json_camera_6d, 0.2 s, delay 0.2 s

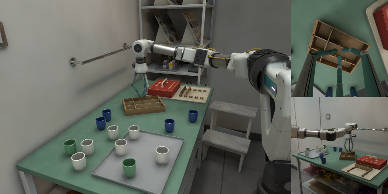R -18 -13 1291, 4 93 38, 99 -8 8, 17, tips 0 -15 199, 13 7 199, -13 8 199. Base. Camera 548, -3 -93 -37
{"arm": {"position": [-0.018, -0.013, 1.291], "rotation": [-0.104, -0.371, 0.923, 0.994, -0.078, 0.081], "gripper": 0.017, "thumb": [0.000, -0.015, 0.199], "index": [0.013, 0.007, 0.199], "middle": [-0.013, 0.008, 0.199]}, "base": [0.000, 0.000, 0.000]}

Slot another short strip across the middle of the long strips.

{"arm": {"position": [0.082, -0.044, 1.346], "rotation": [0.052, -0.375, 0.925, 0.998, -0.019, -0.064], "gripper": 0.017, "thumb": [0.000, -0.015, 0.199], "index": [0.013, 0.007, 0.199], "middle": [-0.013, 0.008, 0.199]}, "base": [0.000, 0.000, 0.000]}
